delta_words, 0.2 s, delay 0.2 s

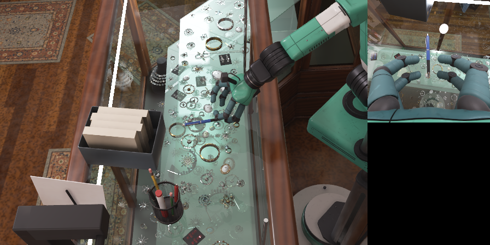R -5 1088 818, -68 73 -8, -12 0 99, 32, tips 18 -24 130, 18 24 131, -18 24 131, -18 -24 131. Camera 1139, -8 81 58, 100 10 0

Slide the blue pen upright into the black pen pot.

R left 14 down 30 near 4 close 8t500501499i500494499m500494499r500506499
